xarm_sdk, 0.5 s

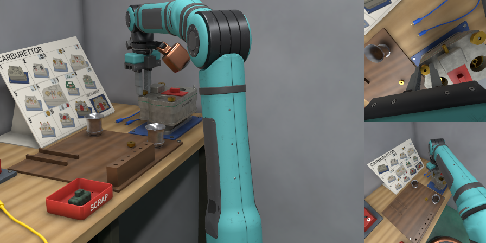R 714 -142 126, 0 0 -100, 21 -98 0, 22. Camera -736 672 539, 80 -53 -30, -55 -83 0
arm.set_servo_cartesian([713.7, -142.2, 125.9, -180.0, -0.2, 11.9])
arm.set_gripper_position(169)

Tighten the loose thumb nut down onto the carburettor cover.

arm.set_servo_cartesian([713.4, -142.0, 124.1, -179.9, -0.1, 37.7])
arm.set_gripper_position(285)
